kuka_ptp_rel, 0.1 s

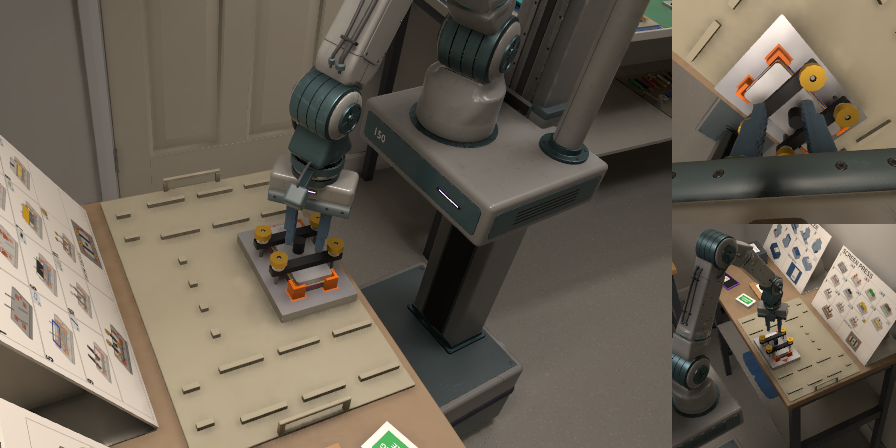R joints -22 27 -3 120 2 33 -28, 464 141 105, 0 -1 -100, 71 -70 0, 32. Torso joints 549. Base. Camera 878 689 746, -49 -57 -66, -83 54 14

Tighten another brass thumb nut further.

PTP_REL {A1 2.53, A2 0.16, A3 2.88, A4 -0.48, A5 -2.62, A6 0.40, A7 -9.20}
